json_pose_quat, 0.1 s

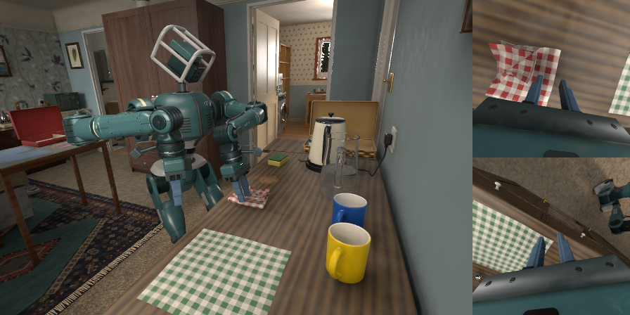R 522 -317 107, 1 0 -100, -93 37 -1, 25. L 536 -92 36, 25 11 -96, 39 -92 -1, 33. Base. Camera 1073 -568 413, -73 61 -32, 65 76 -4
{"right": {"position": [0.522, -0.317, 0.107], "rotation": [0.005, -0.561, 0.828, -0.005], "gripper": 0.025}, "left": {"position": [0.536, -0.092, 0.036], "rotation": [0.030, -0.971, -0.196, -0.135], "gripper": 0.033}, "base": [0.000, 0.000, 0.000]}

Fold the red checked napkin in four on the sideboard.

{"right": {"position": [0.522, -0.317, 0.108]}, "left": {"position": [0.535, -0.093, 0.015], "rotation": [0.028, -0.971, -0.196, -0.136]}}
